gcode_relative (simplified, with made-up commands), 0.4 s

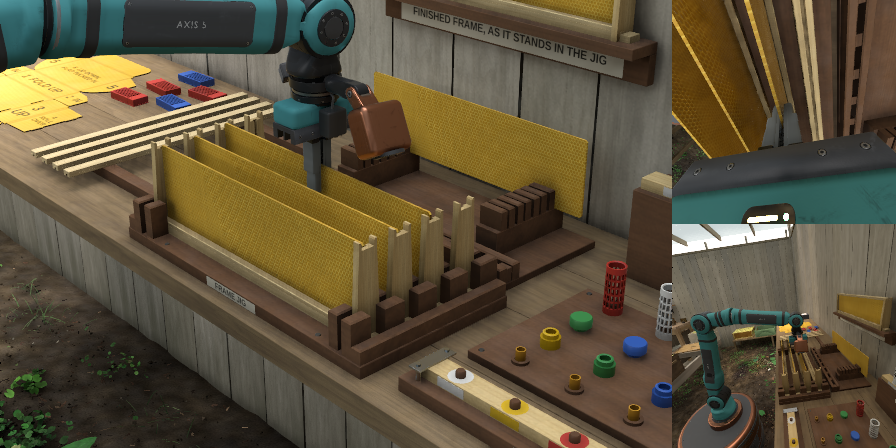R 665 -245 947, 0 0 -100, 96 -29 0, 3. Base. Camera -499 -1037 1550, 76 50 -43, 54 -84 -2

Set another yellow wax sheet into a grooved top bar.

G91 G1 X0.0 Y0.0 Z-3.2 A0.0 B0.0 C0.0 S2.2
